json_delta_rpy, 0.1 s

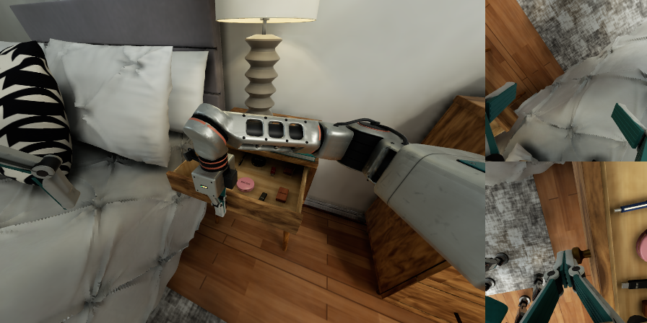R 652 -81 41, -1 0 -100, 71 -70 -1, 0. L 582 208 270, 0 0 -100, 0 100 0, 144. Camera 363 -32 454, 72 -30 -62, -38 -92 0

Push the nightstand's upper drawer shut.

{"right": {"position": {"x": 14.3, "y": -14.8, "z": 0.0}, "grip": 0.01}, "left": {"position": {"x": 0.0, "y": 0.1, "z": 0.0}}}
